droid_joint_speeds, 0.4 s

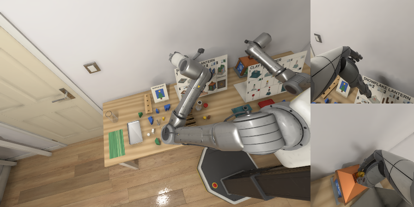R joints 25 18 -10 82 -12 -91 70, 672 -398 977, 1 2 -100, 51 -86 -1, 16, tips 16 33 134, 26 65 136, 7 65 135, -12 47 60. L joints 22 36 -17 138 15 -89 90, 608 225 1258, 45 -52 -72, -82 -55 -11, 104, tips 9 10 133, 25 -112 135, 7 -113 135, -11 -113 131. Torso joints 928. Base. Camera 32 500 1853, 52 -3 -86, -31 -94 -15

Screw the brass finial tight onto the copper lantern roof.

[0.15, -0.12, 0.07, -0.25, -0.18, -0.25, 0.45, 0.85, -0.005, -0.058, 0.020, 0.005, 0.033, 0.010, -0.001, 0.024, 0.009, 0.000, 0.000, 0.000, 0.00, 0.00, 0.00, 0.01, 0.00, 0.00, 0.00, 0.00, 0.000, 0.000, 0.000, 0.000, 0.000, 0.000, 0.000, 0.000, 0.000, 0.000, 0.000, 0.000, 0.000, 0.000, 0.000, -0.002]
